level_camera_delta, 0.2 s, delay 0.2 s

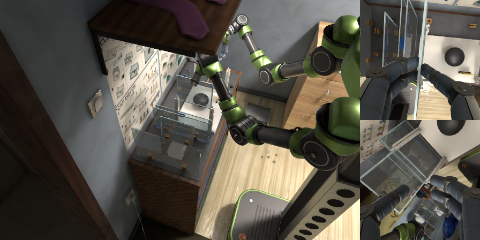R 192 924 1236, -37 71 -59, 77 59 23, 30, tips 0 -24 145, 12 23 147, -12 23 146. L 71 910 1025, -29 95 11, 36 0 93, 0, tips 0 7 145, 12 -7 146, -12 -7 146. Base. Camera 2105, 0 76 65, 100 0 0

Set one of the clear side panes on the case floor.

R500500500t500500500i500500500m500500500 L505540513491500503501t500480490i500519490m500522488 B500500500
